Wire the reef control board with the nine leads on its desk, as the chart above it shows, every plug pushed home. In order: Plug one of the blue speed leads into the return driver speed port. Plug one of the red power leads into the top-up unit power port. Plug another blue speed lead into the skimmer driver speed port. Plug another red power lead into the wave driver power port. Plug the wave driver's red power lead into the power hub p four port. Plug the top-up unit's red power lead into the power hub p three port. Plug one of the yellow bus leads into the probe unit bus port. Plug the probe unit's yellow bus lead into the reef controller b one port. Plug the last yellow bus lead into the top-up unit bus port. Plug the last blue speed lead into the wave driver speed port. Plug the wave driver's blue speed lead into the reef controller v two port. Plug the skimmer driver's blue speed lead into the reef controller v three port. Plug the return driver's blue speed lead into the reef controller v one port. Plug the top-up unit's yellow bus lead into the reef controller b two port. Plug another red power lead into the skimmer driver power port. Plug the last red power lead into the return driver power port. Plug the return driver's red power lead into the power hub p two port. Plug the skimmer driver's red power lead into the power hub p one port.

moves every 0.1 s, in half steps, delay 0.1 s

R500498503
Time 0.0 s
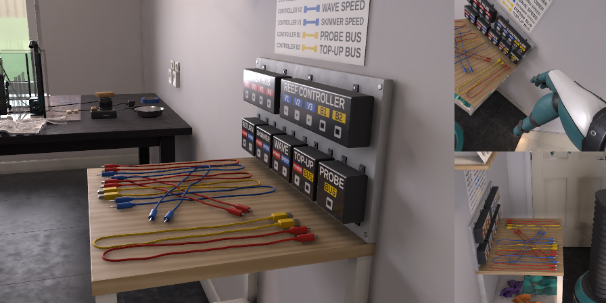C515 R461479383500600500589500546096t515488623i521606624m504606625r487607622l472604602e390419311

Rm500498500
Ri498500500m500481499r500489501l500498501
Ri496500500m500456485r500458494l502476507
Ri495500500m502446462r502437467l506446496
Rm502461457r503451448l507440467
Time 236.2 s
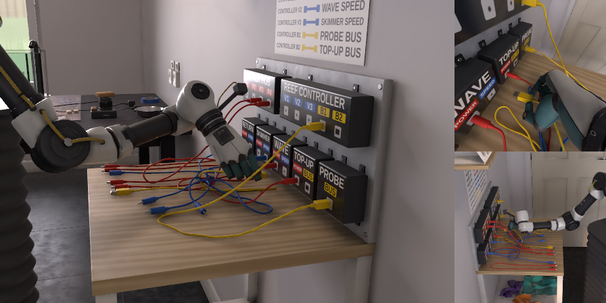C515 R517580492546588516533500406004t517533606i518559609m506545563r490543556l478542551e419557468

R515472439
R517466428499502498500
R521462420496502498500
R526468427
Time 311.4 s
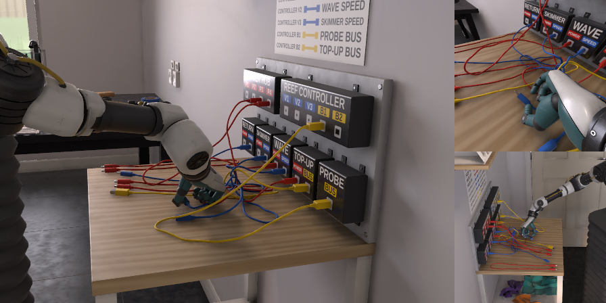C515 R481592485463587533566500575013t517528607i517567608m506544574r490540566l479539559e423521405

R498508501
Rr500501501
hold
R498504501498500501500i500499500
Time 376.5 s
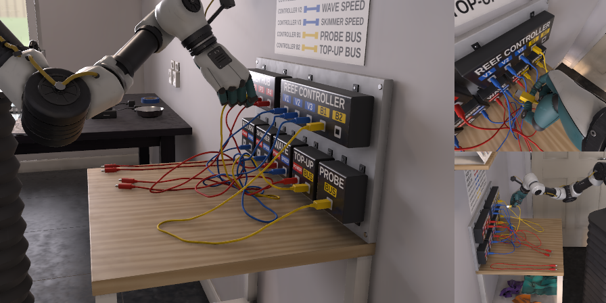C515 R509538486523584549564524427004t520533607i518559608m506545562r490543556l478542551e433531429

R555492413482536489500
R554494411482532489500t500518490i504483489r500500499
R551496411483528490500t500518489i504482488
R550496409481526491500i504483489
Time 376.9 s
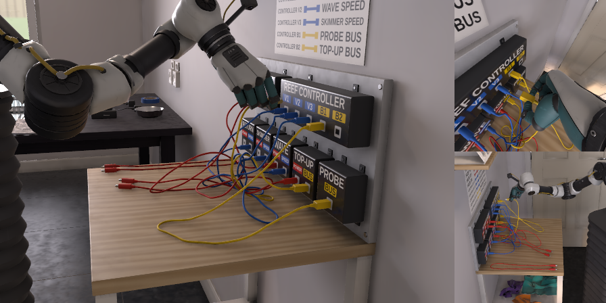C515 R522537468539587531546511412004t520533607i518559608m506545562r490543556l478542551e435527427

R547494409482524493500i504482488
R551508421484522495500t500517490i504484489
R556530442486518495500t500519489i504482488
R555546470490512497500t500517490i504484489
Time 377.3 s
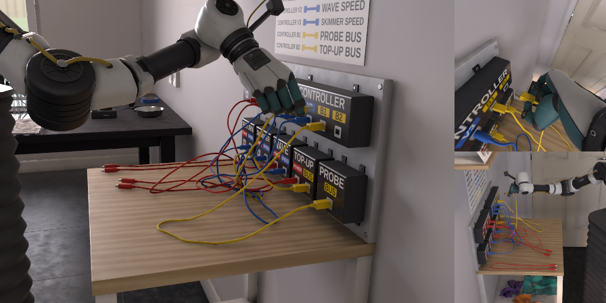C515 R533538449546588514531499405004t520533607i518559608m506545562r490543556l478542551e437523425

R541546495t500518489i504482488
R523530508t500519488i504481487
R509514509
Rt499516491i503485490
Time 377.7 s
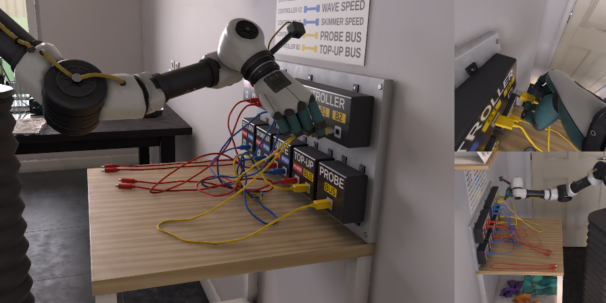C515 R541546447547588509528495404004t520533607i519559608m506545562r490543556l478542551e438528435

Rt499511494i502489493m500500499r500501499l500500499
Rt498509495i501491494
Rm501500500
Ri502490495m500500501l501500500
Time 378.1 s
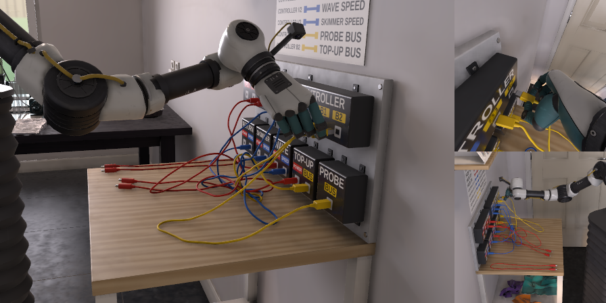C515 R541547447548587509528495404004t519533607i518559608m506545561r490544555l478542550e438528436

R496496501
R496494501
R496494501
hold
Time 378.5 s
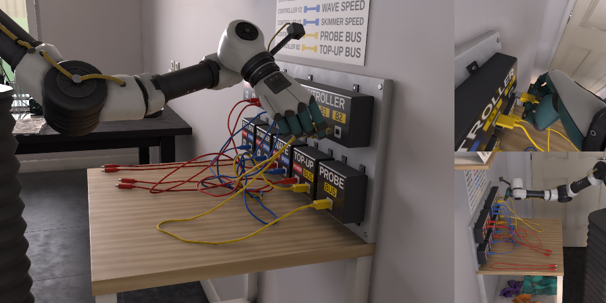C515 R540547447548587509528495404004t518533606i519559608m506545562r490544555l478542550e438528436

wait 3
R504500499503506500500t501508496i501490494r500500501l500500501
R510504500504510499500
R512504503504508499500
R509500506
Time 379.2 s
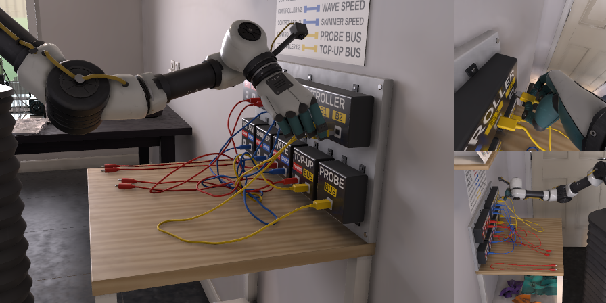C515 R541547447548587509525497403004t518533607i518559608m506545562r490544556l478542551e439528439

R505494504
R500492503
Rt500510495i502489494
R500492503t500512494i502487493
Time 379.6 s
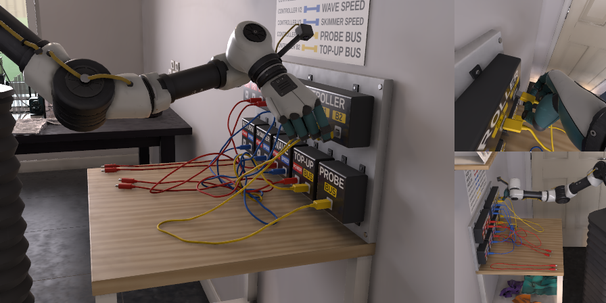C515 R543548448548587509523498403004t519533607i518559608m506545562r490544556l478542551e440528441

R500492503t500510495i502489494
hold
R501492504t501512494i503487493
R501492504t501514493i503486492
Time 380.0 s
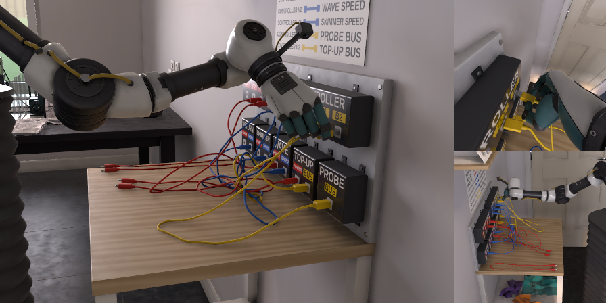C515 R543547448548587509523498403004t518533607i518559608m506545562r490544556l478542551e440527442

R501492504500500500500t501515492i502484490
R502494503t502517490i502482488
Rt503519489i503481487
R502492503
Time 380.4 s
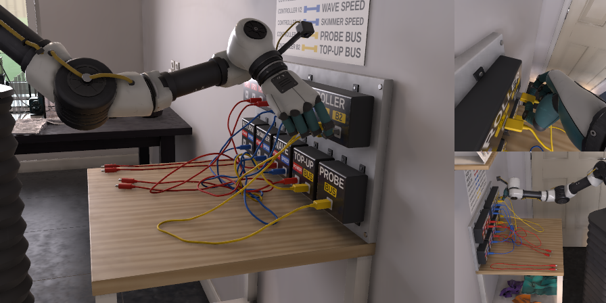C515 R543547448548587509523498403004t518533607i520559608m506545562r490544556l478542551e441527443

hold
R503492500
hold
hold
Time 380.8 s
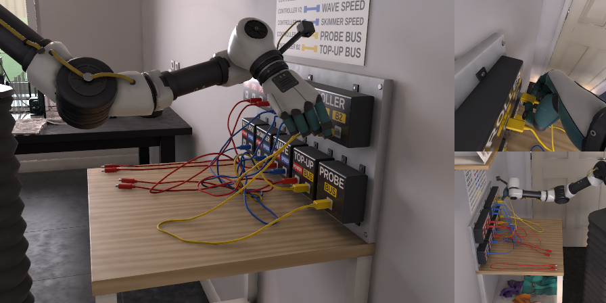C515 R544546449548587509523498403004t518533607i518559608m506545562r490544556l478542551e441527443

hold
R506492501500494500500
R510492500500490500500t504524484i505477483
R514490502t504525483i506477482
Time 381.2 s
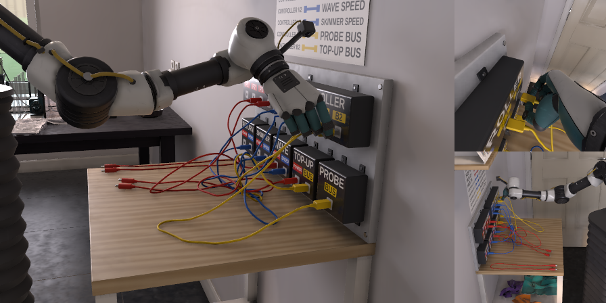C515 R544546449547588510524498403004t518533607i518559608m506545562r490544556l478542551e441527443

R516492505499496498500t504526482i506475481
R519492509
R520492510
hold
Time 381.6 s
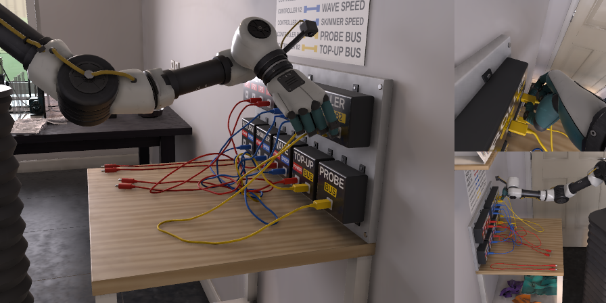C515 R547546449547588511527497404004t516533607i518559609m506545562r490544556l478542551e442526444

R510492507
hold
R509492506
R502494503
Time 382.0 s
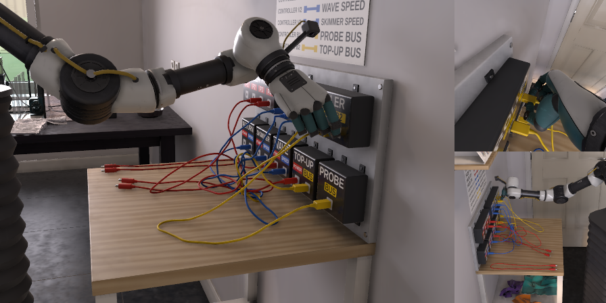C515 R547546449547588511527497404004t515533607i518559609m506545562r490544556l478542551e442526446

R496494501
R496496501
hold
hold
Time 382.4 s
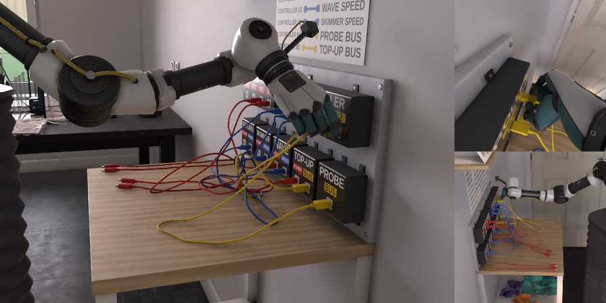C515 R547546449547587511528497404004t516533607i518559609m506545562r490544556l478542551e442526444

Rt502514492i503485492
Rt499500500i500499500
Rt500498500i500502500
Rt500495501i500504500
Rt501493501i500507499m500499503r500499502l500499501
Rt501493501m500499506r500498506l501498504
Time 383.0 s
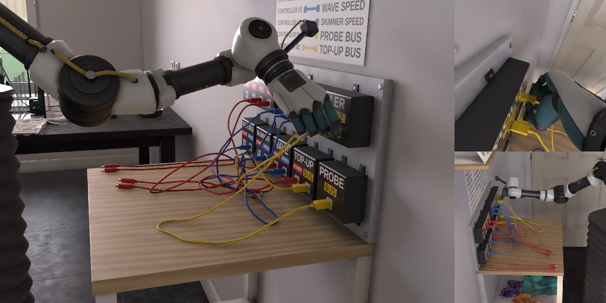C515 R547546449548587511528497404007t516531607i518562609m506545562r490544556l478542551e442526444

Rt502495499i500503499m500500506r500499504l500499503
Ri500500499m500500506r500497504l501499505
R490484500t502498499m500500505r500499504l500500503
R479466495502500499500m500499504r500499505
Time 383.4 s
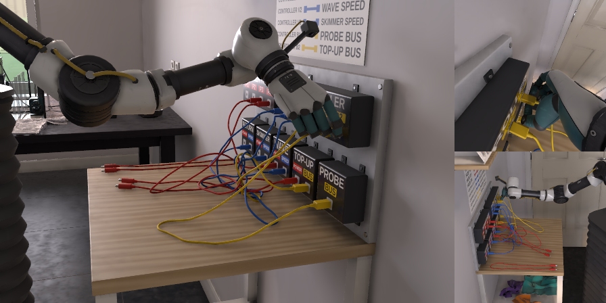C515 R547546449547587511528497404015t517526606i518567608m506544569r490541561l478540555e442526444

R459450491500500500500m500499503r500500502l500500502
R436446487497500502500t500501500r500500502
R422462498489500505500t499503500m500500501r500500501
R419492517480500510500l501499501
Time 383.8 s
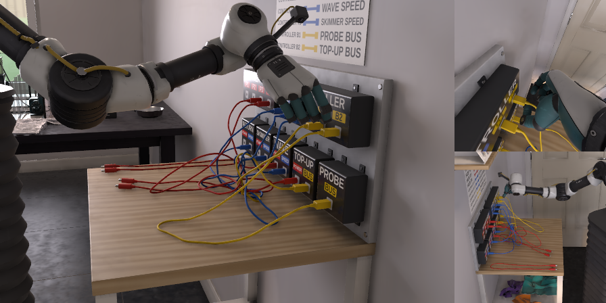C515 R540538448547587511528497404015t518525606i518567607m506543574r490540565l478540558e440525434

R417520536473502514500
R419532545470502517500
R428530540473502514500
R444522531480500510500
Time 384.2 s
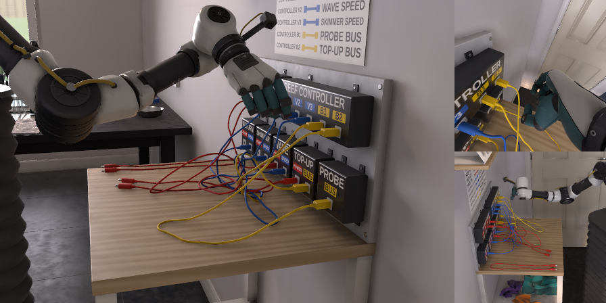C515 R523540452540591496528484405012t517527606i518567607m506543574r490540566l479539559e435533437

R463510517488500507500
R480502507
hold
R498498501
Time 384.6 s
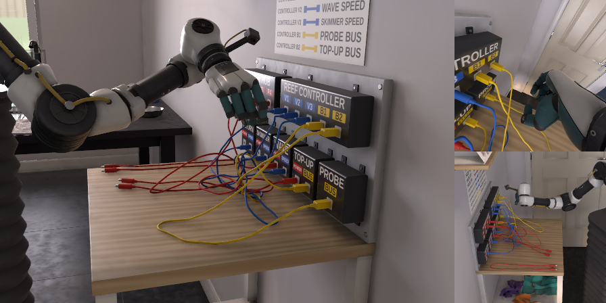C515 R515544456536593487529476407012t517527606i518567607m506543574r490540566l479539559e431538444

hold
hold
hold
R488496524499500498500
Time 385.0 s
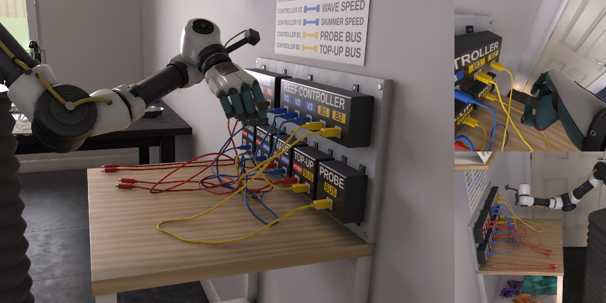C515 R515544456535593487529476407012t517527606i518567607m506543574r490540566l479539559e431538444

R478498551
R471498578499500498500
R468498592
R467498601
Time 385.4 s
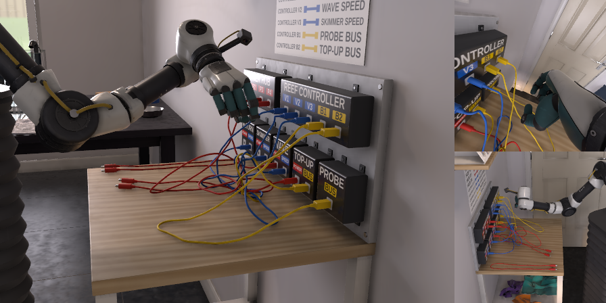C515 R512544465536592486529475407012t517528606i518567607m506543574r490540566l479539559e428541454

R470498598
R477498581500500503500
R484496556
R490496527
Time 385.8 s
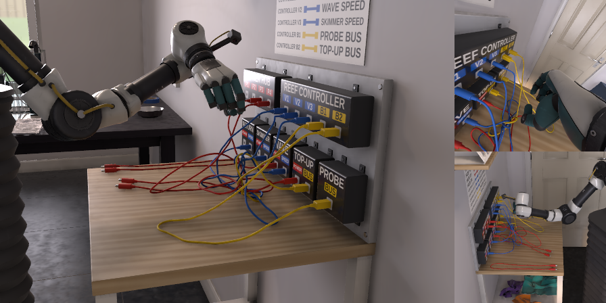C515 R506544485535593486529475408012t517528606i518567607m506543574r490540566l479539559e423543474

R494496509
hold
hold
hold
